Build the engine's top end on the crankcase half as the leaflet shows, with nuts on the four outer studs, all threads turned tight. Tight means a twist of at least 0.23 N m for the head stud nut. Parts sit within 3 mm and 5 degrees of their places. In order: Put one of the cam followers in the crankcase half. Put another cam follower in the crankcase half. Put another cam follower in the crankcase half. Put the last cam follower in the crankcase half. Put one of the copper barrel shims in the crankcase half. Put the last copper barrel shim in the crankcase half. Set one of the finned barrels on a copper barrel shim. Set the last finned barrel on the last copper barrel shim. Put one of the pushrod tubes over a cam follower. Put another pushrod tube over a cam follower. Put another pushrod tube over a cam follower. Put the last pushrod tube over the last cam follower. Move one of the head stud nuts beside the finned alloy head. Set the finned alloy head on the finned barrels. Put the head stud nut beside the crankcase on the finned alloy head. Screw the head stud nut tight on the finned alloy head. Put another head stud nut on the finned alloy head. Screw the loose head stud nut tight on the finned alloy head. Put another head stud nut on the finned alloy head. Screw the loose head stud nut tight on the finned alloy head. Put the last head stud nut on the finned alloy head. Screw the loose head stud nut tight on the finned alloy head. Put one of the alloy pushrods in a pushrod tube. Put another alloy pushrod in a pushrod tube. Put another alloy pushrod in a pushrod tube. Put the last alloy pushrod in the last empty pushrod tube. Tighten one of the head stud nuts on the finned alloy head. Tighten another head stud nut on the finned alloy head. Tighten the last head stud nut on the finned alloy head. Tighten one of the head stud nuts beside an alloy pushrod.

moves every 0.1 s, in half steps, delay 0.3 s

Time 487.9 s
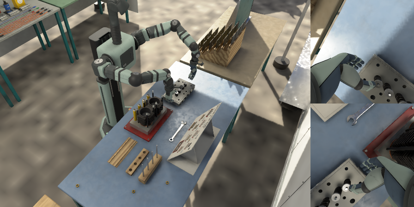C548 R526831576544567560461574445058t512504605i518575605m503575605r489575603e462755536 L563831626456567440459425447058t513496604i518426605m503426605r489425602e531746683

hold
R496500501 L496498499
R499514504500498498500 L494514497
R505532509500496498500 L491532494
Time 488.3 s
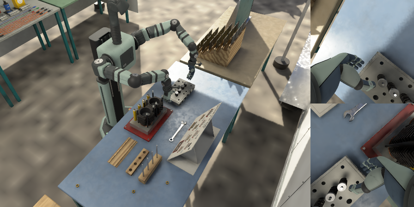C548 R525833576543567560461574446058t512504605i518575605m503575605r489575603e462755535 L562833627456567440459425447058t513496604i518426605m503426605r489425602e531746683

R505540507 L493540495500498500500
R502540502 L497540495
R498540502 L496538497
R496538501 L494536497
